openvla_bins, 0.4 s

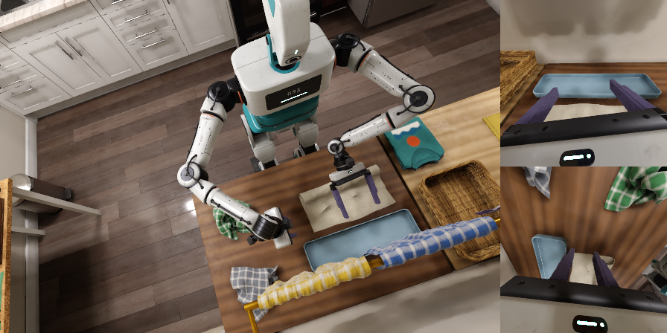R 155 236 1021, 43 22 88, -31 -88 36, 46. L 430 160 1032, 38 92 3, -92 38 -11, 128. Base. Camera 1976, -14 -34 -93

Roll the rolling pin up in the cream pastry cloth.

128 132 129 130 132 128 99 124 136 135 114 158 137 255 128 128 128
